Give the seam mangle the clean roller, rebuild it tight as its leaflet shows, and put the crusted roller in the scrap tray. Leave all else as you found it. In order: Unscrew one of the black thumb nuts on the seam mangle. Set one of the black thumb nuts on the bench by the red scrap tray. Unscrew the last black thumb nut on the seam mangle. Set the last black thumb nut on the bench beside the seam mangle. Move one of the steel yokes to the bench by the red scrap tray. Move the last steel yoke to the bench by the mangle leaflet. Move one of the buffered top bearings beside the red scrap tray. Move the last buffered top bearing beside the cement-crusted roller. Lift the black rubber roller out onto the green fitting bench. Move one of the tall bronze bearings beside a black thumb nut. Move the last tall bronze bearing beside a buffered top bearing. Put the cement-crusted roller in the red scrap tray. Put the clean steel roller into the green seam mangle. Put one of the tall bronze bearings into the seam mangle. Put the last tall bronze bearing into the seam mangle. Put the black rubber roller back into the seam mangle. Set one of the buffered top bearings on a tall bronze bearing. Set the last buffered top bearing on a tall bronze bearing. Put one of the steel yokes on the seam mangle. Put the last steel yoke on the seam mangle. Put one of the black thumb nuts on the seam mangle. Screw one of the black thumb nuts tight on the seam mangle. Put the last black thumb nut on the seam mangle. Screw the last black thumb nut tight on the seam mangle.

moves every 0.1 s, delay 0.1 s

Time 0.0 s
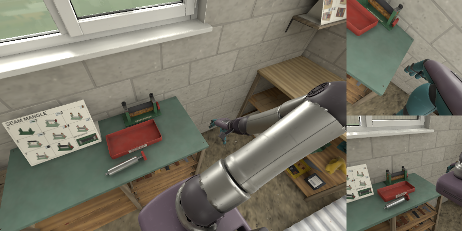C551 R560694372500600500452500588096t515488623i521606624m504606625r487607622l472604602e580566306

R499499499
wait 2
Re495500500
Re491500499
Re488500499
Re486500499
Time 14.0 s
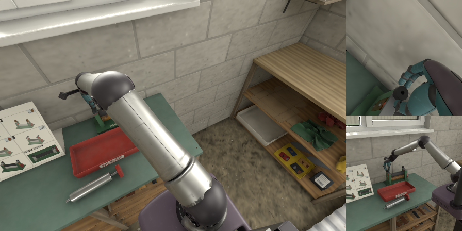C551 R392665402500600500435500576032t515523625i524569625m506571625r490540559l479540553e466573324

Rr500500502
Rr500500502l500500502
R502499499500507500500r500500502
R502500500500526500500r500500502
R501500499500544500500r500500502l500500502
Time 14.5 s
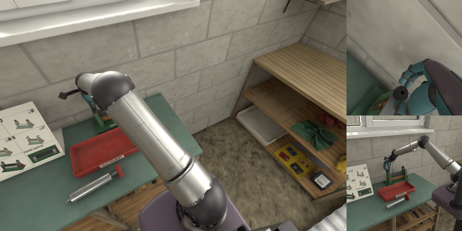C551 R392665402500600500437500577034t515522625i524571625m506571625r490540564l479539558e465573323

R499498499500558500500
R499496499501564500500
R500496499502560500500
R500497499502553499500
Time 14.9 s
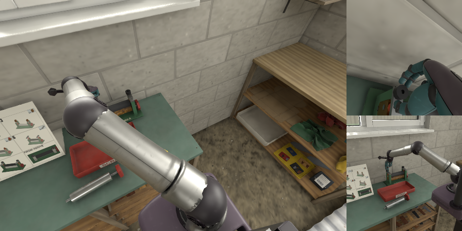C551 R392666402500600498489502599034t515522625i524571625m506571625r490540565l478539559e450583310

R500498499502546499500
R502499498504534502500
R503499496509520505500
R504497495513508507500
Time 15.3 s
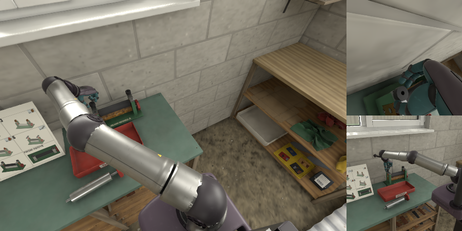C551 R392665402499600501543500590034t515522625i524571625m506571625r490540566l478539559e444600312

R504497494515502508500
R505498498512501506500
R506500503
R512500505
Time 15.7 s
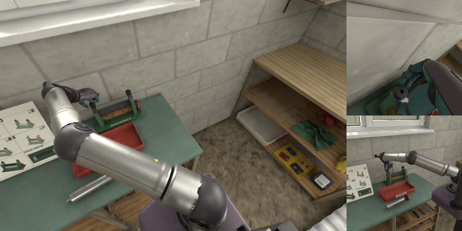C551 R392665402491598516550490586034t515522625i524571625m506571625r490540566l478539559e441596302

R521500505
R524499508
R523498514t500503499
R513499521t500506499
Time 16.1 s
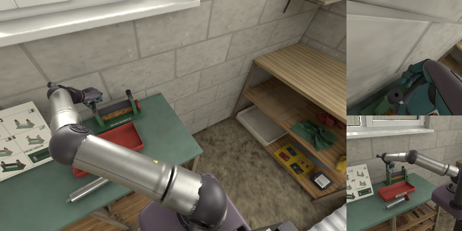C551 R397665403490598518551489586038t515518625i524571625m506571625r490540566l478539559e442594300

R501499524t502509499
R487500519t505510499
R476499510t507509500
R473500496t508503500
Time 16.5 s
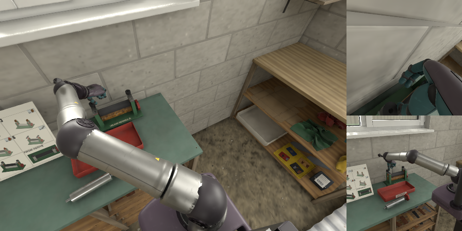C551 R398665410491598518551489585031t509525623i524571625m506571625r490540566l478539559e442596306

R477500484t507498501
R490500477t503495501
R504500475t500492502
R517499482t497493501
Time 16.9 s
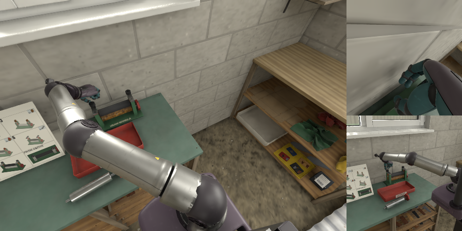C551 R391665407491598518551489585027t519529623i524571625m506571625r490540566l478539559e442600307

R526499491t495495501
R528499503t494498500
R525499514500500500500t494501499
R514499521t495506499
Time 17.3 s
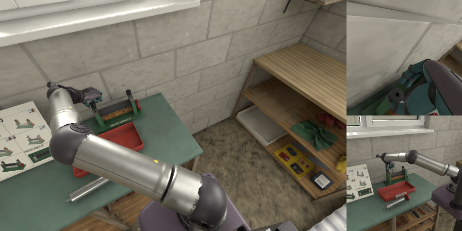C551 R396665403490598518551489586039t518517625i524571625m506571625r490540566l478539559e442594300

R501499524t498509499
R487499519t502511499
R476499510t506510499
R473499497t510505500
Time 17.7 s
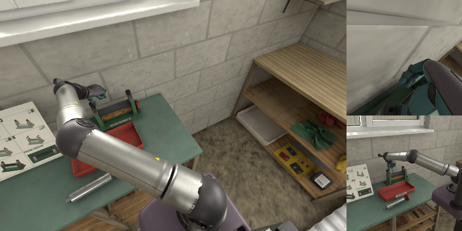C551 R398665410491598518551489586034t506522624i524571625m506571625r490540566l478539559e442596306

R476500485t509498501
R488500478t507492502
R502500475t503489503
R517500481t499487503
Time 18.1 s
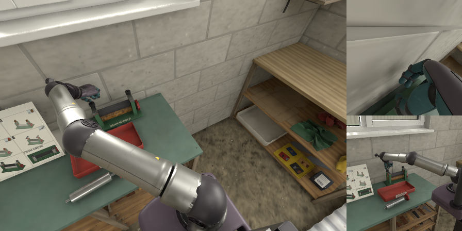C551 R391664407490598518551489586023t519533622i524571625m506571625r490540566l478539559e442600307

R526500489t496488502
R528499502t494493501
R525499514t493498500
R513499521t493504499
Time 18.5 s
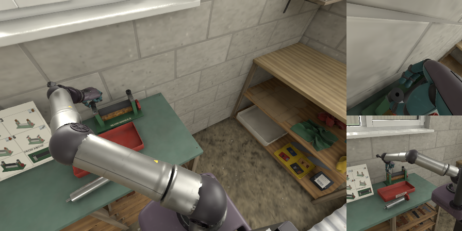C551 R397665403490598518551489586041t520515625i524571625m506571625r490540566l478539559e442593300

R501500524t495509499
R488500519t500513499
R477500512t506514499
R474499498t512511500
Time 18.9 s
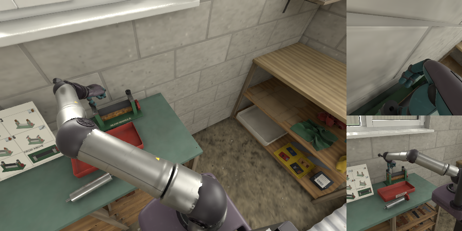C551 R398664410491598518550489586040t504516624i524571625m506571625r490540566l478539559e443596306

R475499487t517505501
R487500477t514495502
R501500475t508490503
R516500480t502488503
